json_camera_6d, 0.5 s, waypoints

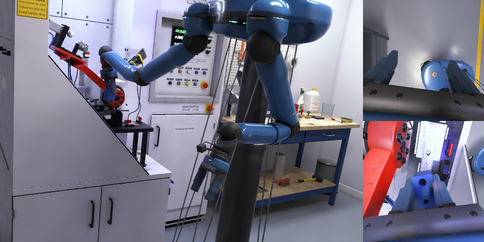R -410 -178 2024, 5 91 41, 78 22 -58, 36. L 70 239 1168, -44 90 -8, -41 -12 90, 94. Base. Camera 1457, 11 -97 -21
{"right": {"position": [-0.410, -0.178, 2.024], "rotation": [0.618, -0.352, 0.703, 0.785, 0.223, -0.578], "gripper": 0.036}, "left": {"position": [0.070, 0.239, 1.168], "rotation": [-0.802, -0.426, -0.418, -0.409, -0.119, 0.905], "gripper": 0.094}, "base": [0.000, 0.000, 0.000]}

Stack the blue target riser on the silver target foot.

{"right": {"position": [-0.413, -0.149, 2.039], "rotation": [0.836, -0.269, 0.479, 0.538, 0.231, -0.811], "gripper": 0.000}, "left": {"position": [0.070, 0.239, 1.167], "rotation": [-0.805, -0.428, -0.411, -0.401, -0.118, 0.908], "gripper": 0.094}, "base": [0.000, 0.000, 0.000]}
